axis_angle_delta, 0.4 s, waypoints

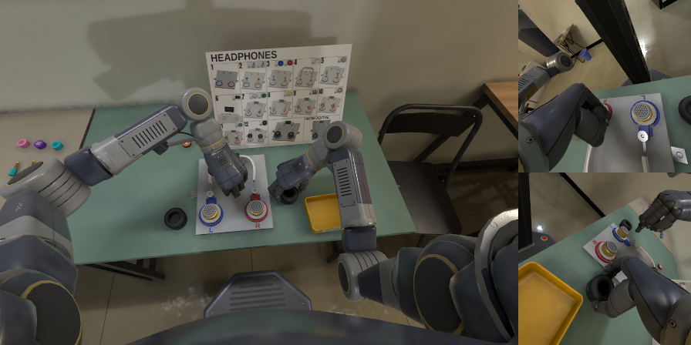R 384 -120 825, 0 0 -100, -18 98 0, 50, tips 16 15 124, 24 80 125, 6 79 125, -10 43 56, -22 42 51. L 367 55 901, -2 0 -100, 87 50 -2, 0, tips 21 -44 80, 17 -48 125, 6 -43 74, -10 -41 66, -22 -39 59. Base. Head -5 60. Camera 99 -5 1456, 50 -4 -87, -9 -100 0

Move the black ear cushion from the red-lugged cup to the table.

right position: 0.0 0.0 -0.1; gripper: 3.5; thumb: 0.2 3.2 -0.8; index: -0.2 -1.8 -0.3; middle: 0.0 -1.6 -0.4; ring: 0.0 -0.1 0.0; little: 0.0 0.0 0.0
left position: -1.2 2.4 -0.4; rotation: -0.01 -0.03 -1.00 35.8; thumb: 0.0 0.0 0.0; index: 0.0 0.0 0.0; middle: 0.0 0.0 0.0; ring: 0.0 0.0 0.0; little: 0.0 0.0 0.0
base: 0.0 0.0 0.0
head: 0.2 -1.0
